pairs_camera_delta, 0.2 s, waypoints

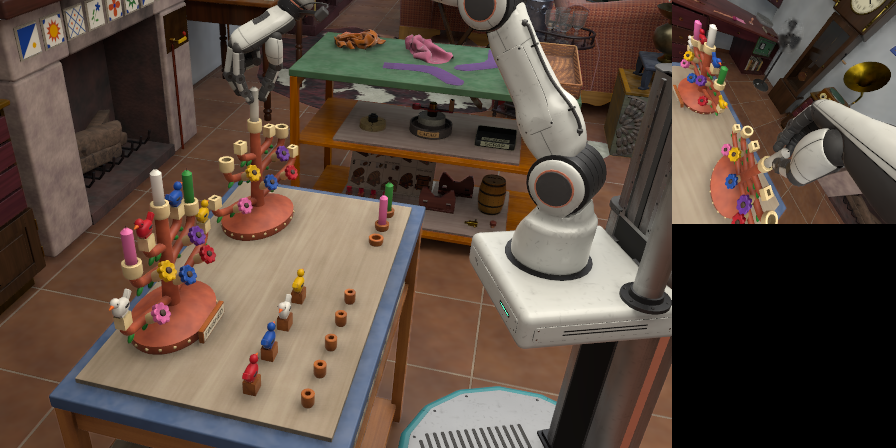R -184 -295 1498, -8 85 53, -96 8 -27, 9, tips 22 51 176, 34 80 178, 9 82 177, -15 61 80, -31 59 73. Base. Camera 879, 3 -85 -52

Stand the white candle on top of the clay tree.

position x=+0 y=+5 z=+3 rotation rx=-0.1 ry=+0.1 rz=-0.2 grip=-9 thumb thumb_x=+0 thumb_y=+16 thumb_z=-5 index index_x=-2 index_y=-7 index_z=-2 middle middle_x=+0 middle_y=-8 middle_z=-3 ring ring_x=+0 ring_y=+0 ring_z=+0 little little_x=+1 little_y=+0 little_z=+0 | base forward=+0 left=+0 turn_left=+0.0
